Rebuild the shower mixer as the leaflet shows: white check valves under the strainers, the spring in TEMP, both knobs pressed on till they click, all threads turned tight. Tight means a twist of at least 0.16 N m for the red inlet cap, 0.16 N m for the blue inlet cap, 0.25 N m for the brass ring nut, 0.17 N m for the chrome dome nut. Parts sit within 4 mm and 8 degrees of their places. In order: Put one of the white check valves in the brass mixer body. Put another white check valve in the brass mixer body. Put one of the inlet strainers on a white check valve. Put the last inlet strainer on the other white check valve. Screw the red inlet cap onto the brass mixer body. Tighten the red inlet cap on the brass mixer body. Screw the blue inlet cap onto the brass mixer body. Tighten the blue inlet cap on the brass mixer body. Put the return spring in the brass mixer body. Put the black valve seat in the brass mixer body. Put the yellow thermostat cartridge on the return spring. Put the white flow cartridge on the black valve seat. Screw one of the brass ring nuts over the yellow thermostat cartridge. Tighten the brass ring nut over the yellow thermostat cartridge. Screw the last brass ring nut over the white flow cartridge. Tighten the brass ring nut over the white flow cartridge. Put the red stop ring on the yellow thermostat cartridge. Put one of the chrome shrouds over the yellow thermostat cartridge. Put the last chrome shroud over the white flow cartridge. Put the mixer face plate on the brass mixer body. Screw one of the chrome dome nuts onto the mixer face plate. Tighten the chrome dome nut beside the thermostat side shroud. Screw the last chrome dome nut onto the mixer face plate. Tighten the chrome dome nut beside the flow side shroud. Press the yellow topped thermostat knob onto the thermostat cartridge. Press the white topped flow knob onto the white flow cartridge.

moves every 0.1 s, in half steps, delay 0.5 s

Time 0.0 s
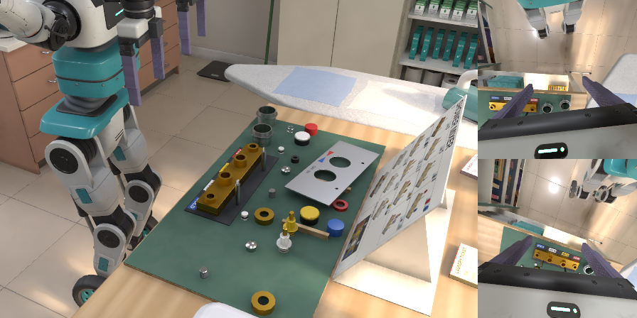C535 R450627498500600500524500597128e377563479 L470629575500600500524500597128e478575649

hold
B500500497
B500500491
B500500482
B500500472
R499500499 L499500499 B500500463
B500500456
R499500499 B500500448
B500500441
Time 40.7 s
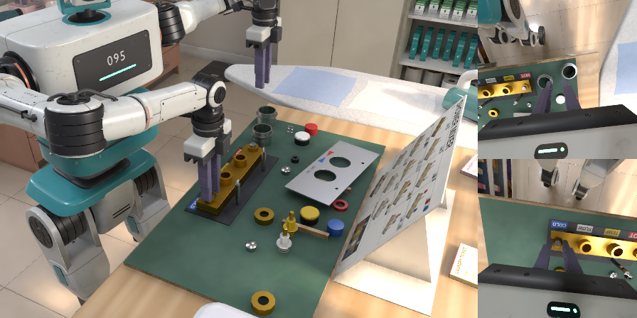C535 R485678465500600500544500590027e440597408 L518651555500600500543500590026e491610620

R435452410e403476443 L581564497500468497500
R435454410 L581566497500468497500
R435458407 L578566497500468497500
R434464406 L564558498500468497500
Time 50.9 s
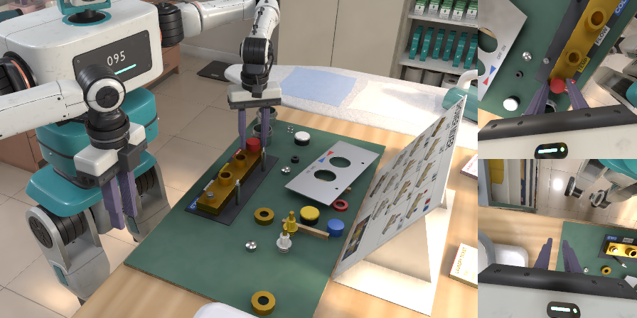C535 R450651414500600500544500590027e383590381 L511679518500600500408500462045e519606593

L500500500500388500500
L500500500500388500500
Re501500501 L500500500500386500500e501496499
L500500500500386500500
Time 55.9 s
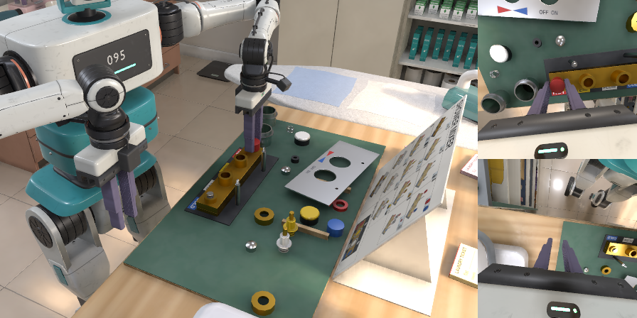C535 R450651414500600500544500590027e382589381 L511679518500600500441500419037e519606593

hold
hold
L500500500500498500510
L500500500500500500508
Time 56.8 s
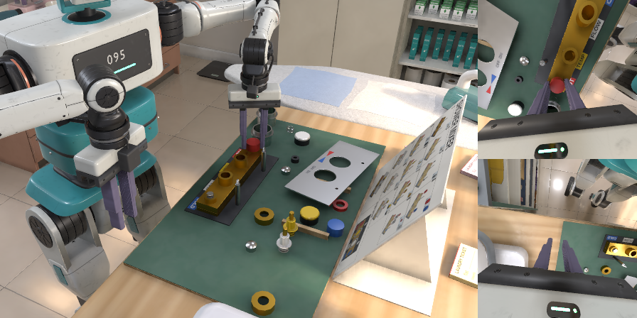C535 R450651414500600500544500590027e382589381 L511679518500600500400500494037e519607593

Re499500501 L500500500500462500500e501492499
L500500500500418500500
L501498499500394500500
L500498500500388500500
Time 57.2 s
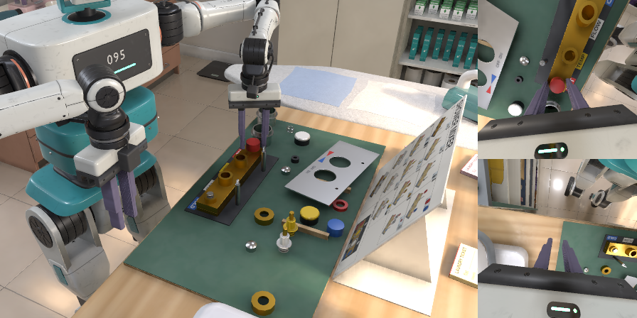C535 R450651414500600500544500590027e382589381 L511679518500600500400500493045e519607593

L500500500500386500500
L500500500500386500500
L500500500500388500500e500496497
L500500500500388500500
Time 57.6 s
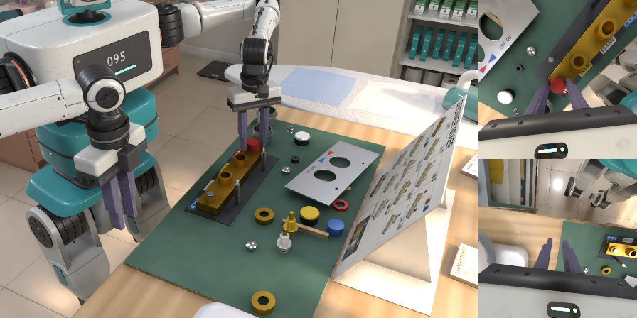C535 R450651414500600500544500590027e382589381 L511679518500600500417500445045e519606593

L500500500500388500500
L500502500500388500500
L500500500500388500500e499498499
L500500500500388500500
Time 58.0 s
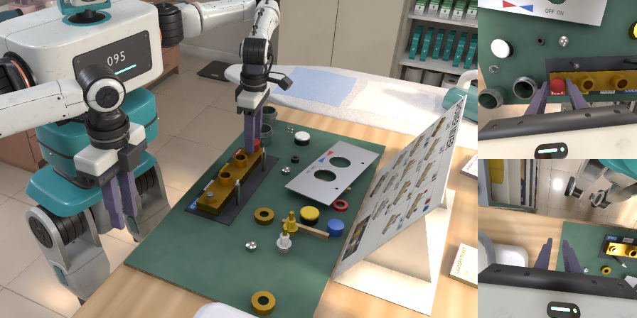C535 R450651414500600500544500590027e382589381 L511679518500600500488500401045e519606593

L500500500500386500500
L500500500500386500500
L500500500500388500500e500498497
L500500500500388500500
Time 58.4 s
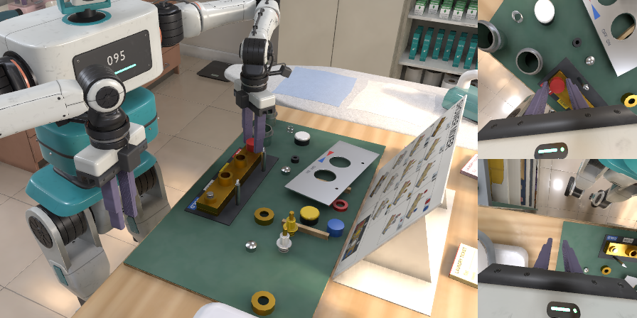C535 R450651414500600500544500590027e382589381 L511679518500600500567500425045e519606593

L500500500500388500500
L500500500499388501500
Re500502500 L500500500499388501500e500496500
L500500500501388501500
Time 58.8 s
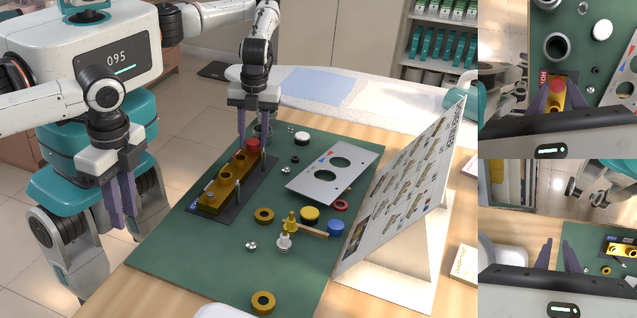C535 R450651414500600500544500590027e382589381 L511679518501600500600499502045e519606593

L500500500500388500500
L500500500500390500500
L500500500500426500500
L500500500500470500500
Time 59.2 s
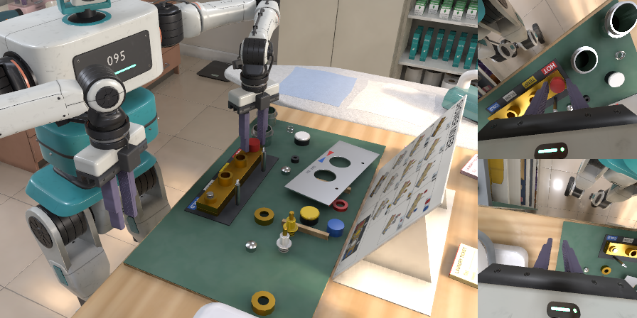C535 R450651414500600500544500590027e382589381 L511679518500600500564500577045e519606593

hold
hold
hold
hold
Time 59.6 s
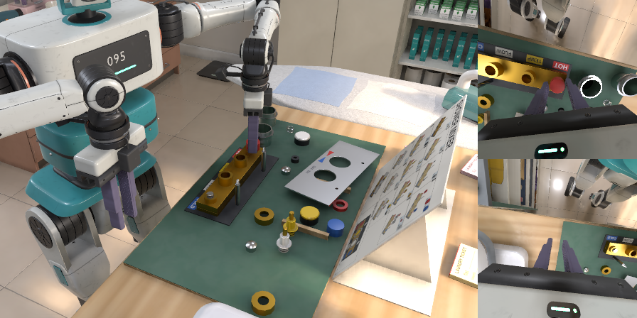C535 R450651414500600500544500590027e382589381 L511679518500600500496500600045e520607593

L500500500500500500460
L500500500500500500460
L500500500500500500460
L500500500500500500461
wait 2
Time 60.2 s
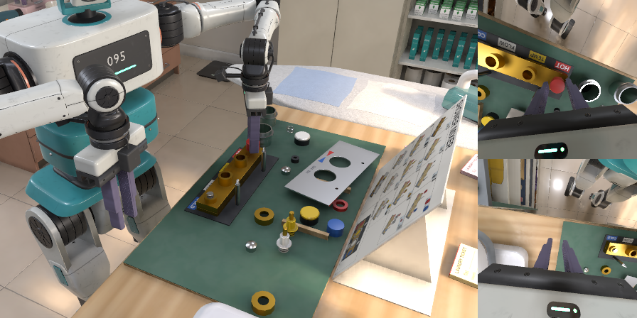C535 R450651414500600500544500590027e382589381 L511679518500600500493500600045e519607593

L500500500500518500500
L500500500500562500500e499494499
L500500500500598500500
L500500500500612500500
L500500500500612500500
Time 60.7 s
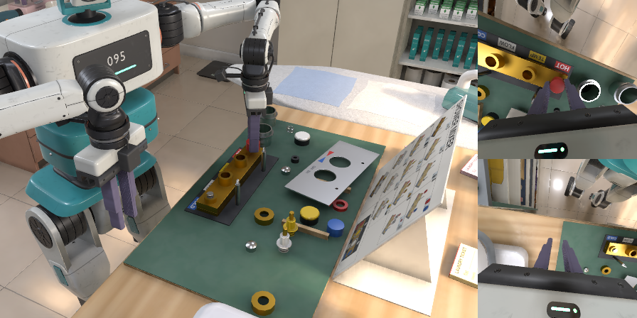C535 R450651414500600500544500590027e382589381 L511679518500600500493500600037e519607593

L500500500500612500500
L500500500500614500500e499496499
L500500500500614500500
L500500500500612500500
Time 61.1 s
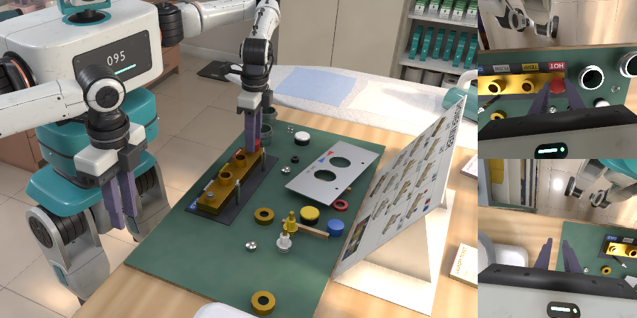C535 R450651414500600500544500590027e382589381 L511679518500600500554500584037e519606593

L500500500500612500500
L500500500500612500500
Re501500501 L500500500500612500500e501494499
L500500500500612500500
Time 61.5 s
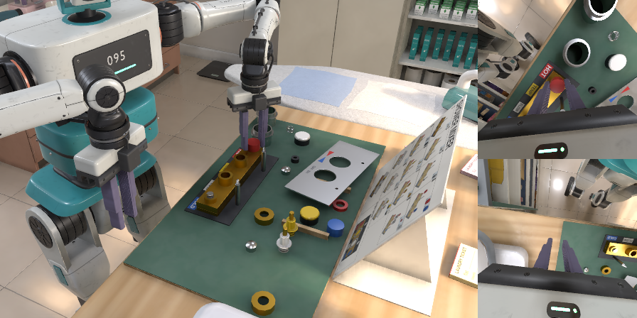C535 R450651414500600500544500590027e382589381 L511679518500600500599500515037e519606593

L500500500500614500500
L500500500500614500500
L500500500500612500500
L500500500500612500500e499496499
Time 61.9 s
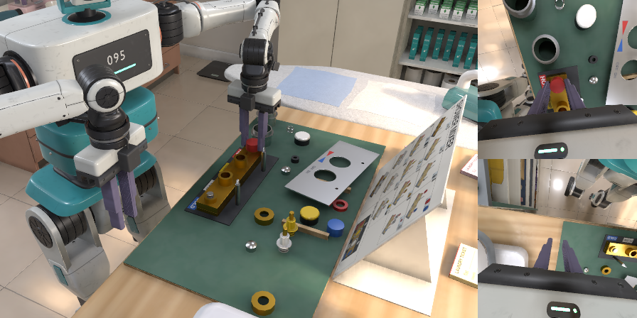C535 R450651414500600500544500590027e382589381 L511679518500600500576500435037e519606593

L501500499500612500500
L501500499500614500500
L501500499500614500500
L501500499500612500500
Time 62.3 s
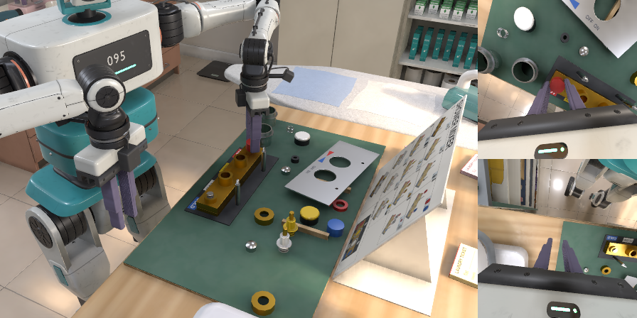C535 R450651414500600500544500590027e382589381 L511679518500600500501500400037e519607593

L501500499500612500500e499494499
L501500499500596500500
L501500499499552499500
hold
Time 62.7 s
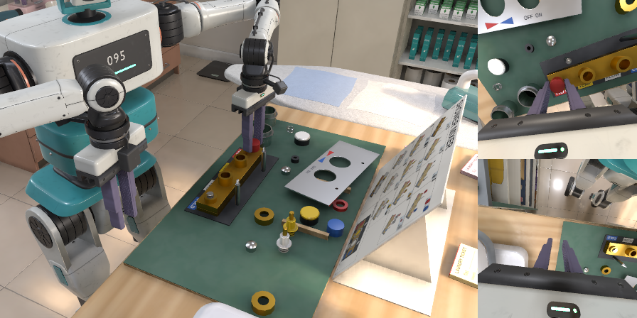C535 R450651414500600500544500590027e382589381 L511679518500600500425500434037e519606593

hold
L501500499500500500510
L501500499500500500508
hold
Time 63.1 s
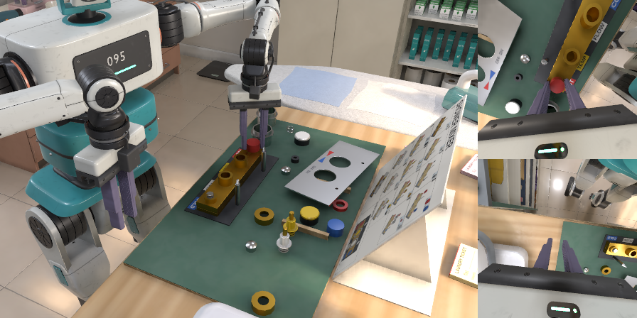C535 R450651414500600500544500590027e382589381 L511679518500600500400500493037e519606593

hold
hold
hold
hold
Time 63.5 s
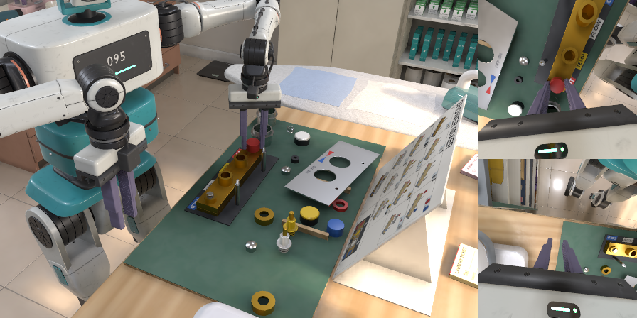C535 R450651414500600500544500590027e382589381 L511679518500600500400500494037e519606593

hold
L499500501500496500500
L499500501500460500500
L500500500500416500500
L500500500500394500500
L500500500500388500500
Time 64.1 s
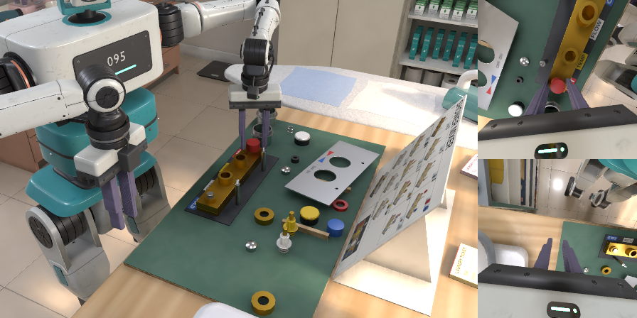C535 R450651414500600500544500590027e382589381 L511679518500600500400500494045e519606593

L500500500500388500500e500498497
L500500500500388500500
L500500500500388500500
L500500500500388500500
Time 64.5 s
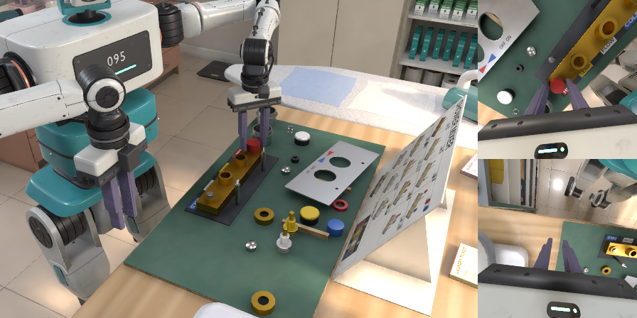C535 R450651414500600500544500590027e382589381 L511679518500600500417500445045e519606593

Re500502500 L500500500500386500500e503494497
L500500500500386500500
L500500500500388500500
L499500501501388501500
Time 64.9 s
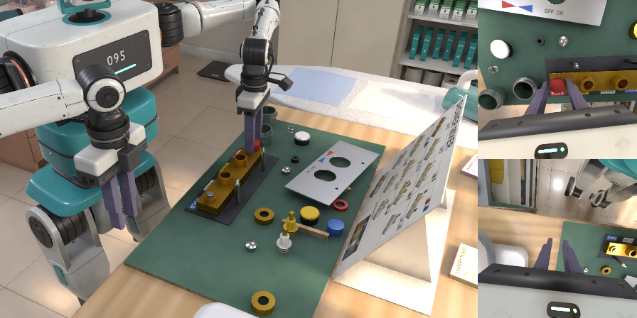C535 R450651414500600500544500590027e382589381 L511679518500600500487500401045e519607593

L500500500501388501500
L500500500500388500500
L500500500500388500500e499496499
Re501506499 L500500500500388500500
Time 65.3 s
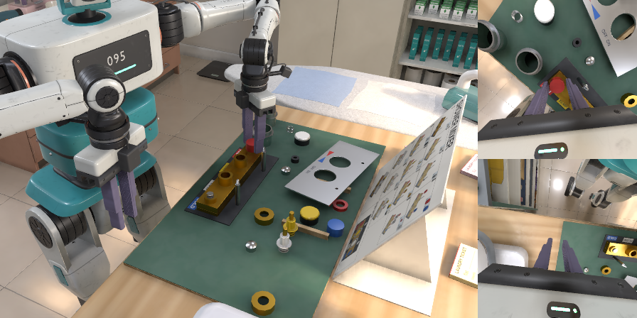C535 R450651414500600500544500590027e382589381 L511679518500600500567500426045e519606593

L500500500500388500500
L500500500500388500500
L500500500500386500500e499496499
L499500499500386500500
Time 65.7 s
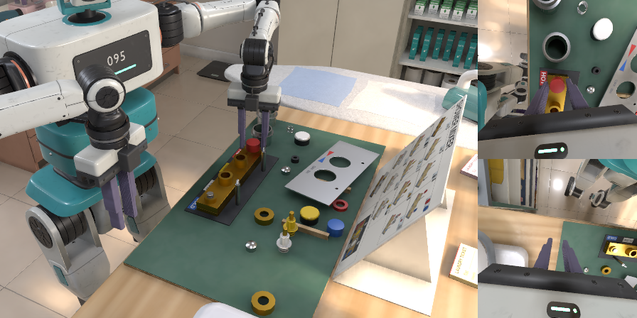C535 R450651414500600500544500590027e382589381 L511679518500600500600500502045e519606593

L499500499500388500500
L500500500499392501500
L500500500499426501500
L500500500500470500500
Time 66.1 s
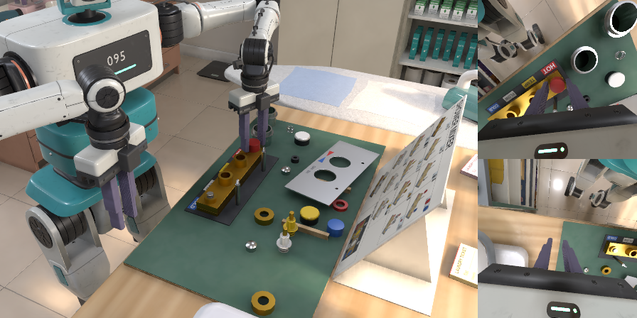C535 R450651414500600500544500590027e383590381 L511679518500600500564500577045e519607593

L500500500
hold
hold
hold
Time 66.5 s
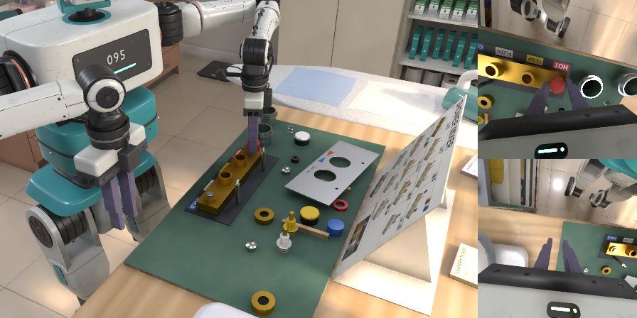C535 R450651414500600500544500590027e383589380 L511679518500600500496500600045e519607593

L500500500500500500460
L500500500500500500460
L500500500500500500460
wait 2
L500500500500500500490
L500500500500518500490
Re499500501 L500500500500560500490e501494499
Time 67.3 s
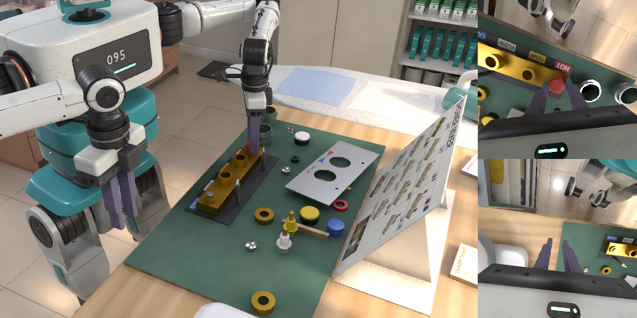C535 R450651414500600500544500590027e383589380 L511679518500600500493500600045e519607593

L500500500500594500500
L500500500500606500500
L500500500500608500500
L500500500500608500500
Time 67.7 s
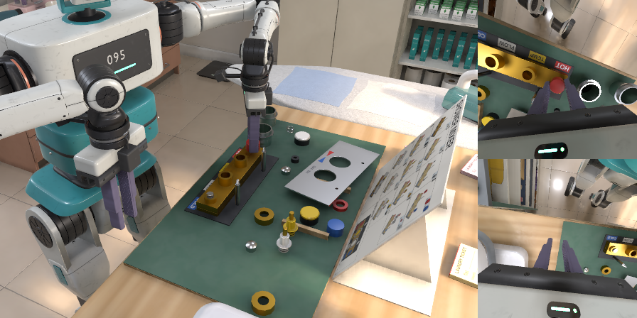C535 R450651414500600500544500590027e383589380 L511679518500600500495500600037e519607593

L500500500500608500500e500494497
L500500500500608500500
L500500500500608500500
L500500500500608500500
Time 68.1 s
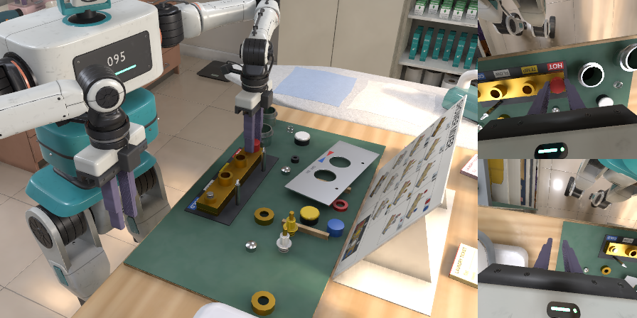C535 R450651414500600500544500590027e382589381 L511679518500600500560500580037e519607593

L500500500500608500500
L500500500500608500500
Re499500501 L500500500500610500500e501494499
L500500500500610500500
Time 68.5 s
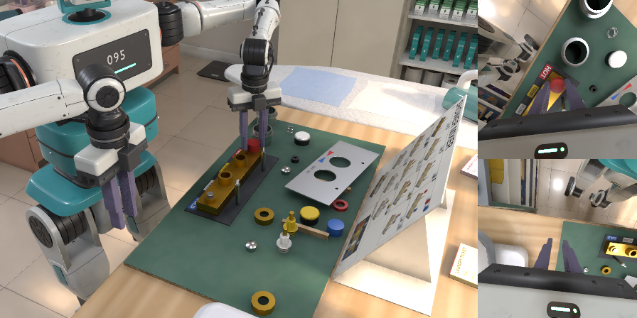C535 R450651414500600500544500590027e382589381 L511679518500600500599500510037e519606593

L500500500500608500500
L500500500500608500500
L500500500500608500500
L500500500500608500500e499494501
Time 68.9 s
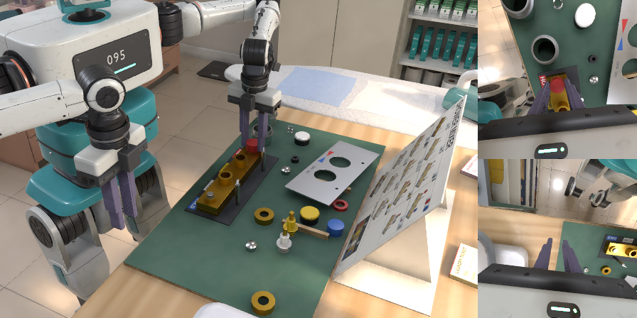C535 R450651414500600500544500590027e382589381 L511679518500600500575500434037e519606593

Re500508497 L500500500500598500500
L500500500500574500500
L500500500500552500500
L500500500500546500500
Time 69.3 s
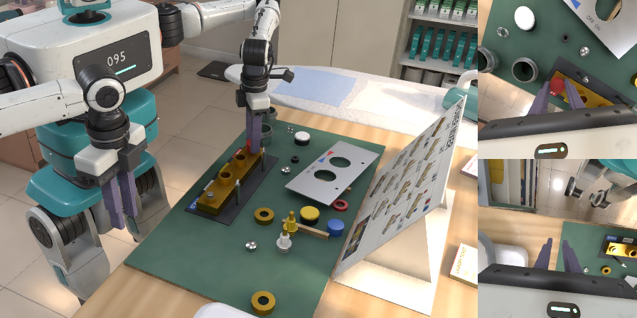C535 R450651414500600500544500590027e382589381 L511679518500600500502500400037e519607593

L500500500500544500500
L500500500500546500500
L500500500500548500500
L500500500500548500500
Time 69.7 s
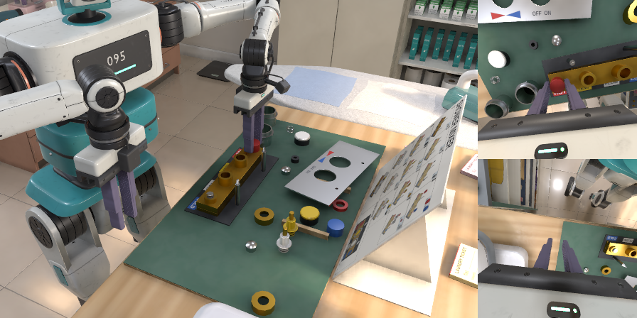C535 R450651414500600500544500590027e383590381 L511679518500600500444500417037e519606593

L499500501500540500500
L500500500500522500500
L500500500
hold
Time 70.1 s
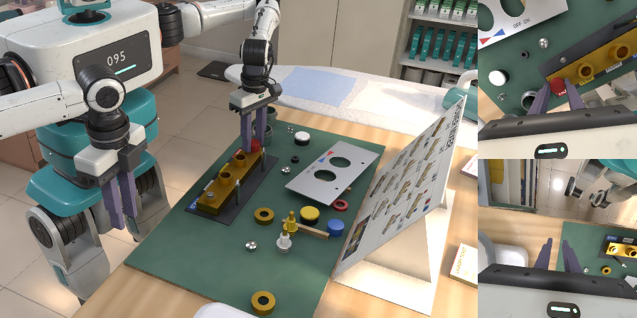C535 R450651414500600500544500590027e383590381 L511679518500600500421500438038e519606593

hold
L500500500500504500512
hold
hold
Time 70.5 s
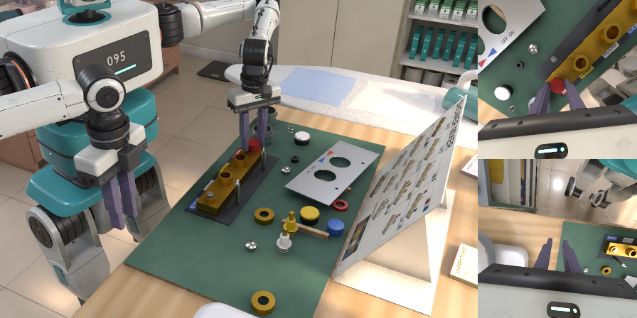C535 R450651414500600500544500590027e383590381 L511679518500600500410500456037e519606593

hold
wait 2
L501478499
L502454494500494500500
L517440472500462500500
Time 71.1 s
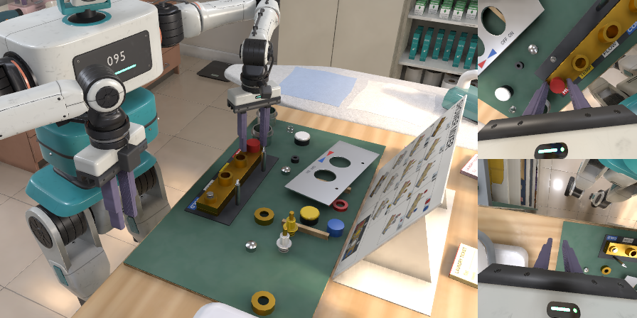C535 R450651414500600500544500590027e383590381 L511679518500600500410500457049e519606593

L535440446500426500500e528468445
L552462418500412500500
L562488403500410500500
L565508397500408500500
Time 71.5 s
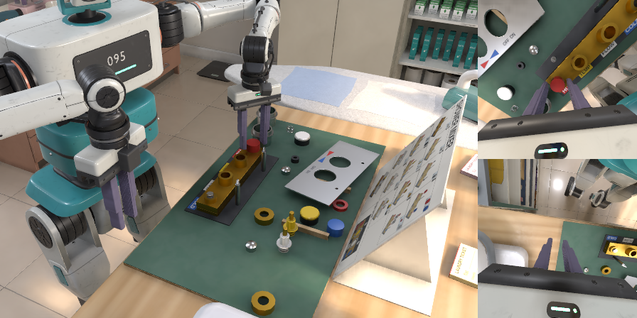C535 R450651414500600500544500590027e383590381 L511674518500600500410500456049e519605593

L568516397500408500500
L566524398499410499500e517500400
L565530397499410499500e510502396
L566532398500410497500e502508392
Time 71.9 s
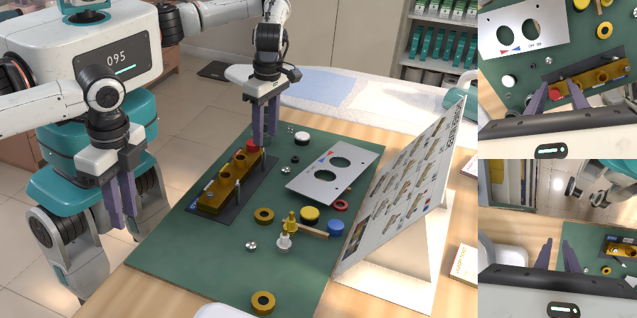C535 R450651414500600500544500590027e383590381 L522666502500600500452500412049e527600577

L566532398500410497500e494516393
L565530403498412496500e485516393
L561530407498416496500e475520392
L555528418498416496500e468524394
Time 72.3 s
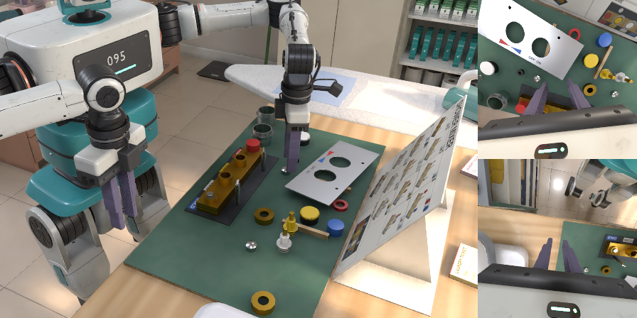C535 R450651414500600500544500590027e383590381 L536670479499600501519501402049e531600553

L547526429499416499500e459524402
L530518454497440497500
L513510482498476496500
hold
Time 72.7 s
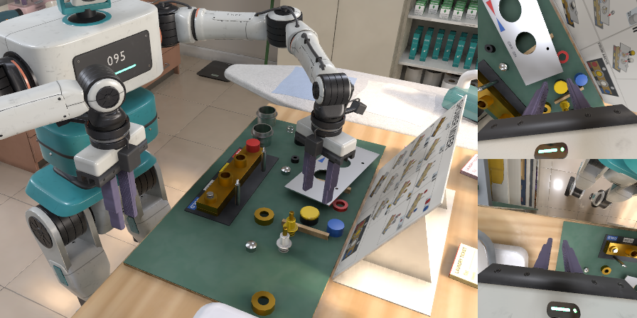C535 R450651414500600500544500590027e383590381 L550676458499600501576501435049e528603528

hold
hold
L501500501500500500500
L500504500500496500500
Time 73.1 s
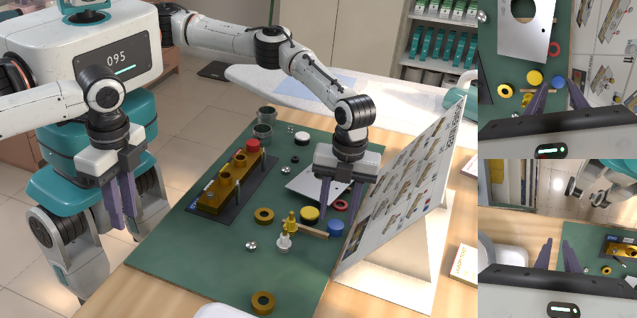C535 R450651414500600500544500590027e383590381 L556680447499600500596501473049e521607513

L500516497500488500500
L500524497500484500500
L499522499500490500500
L500516500
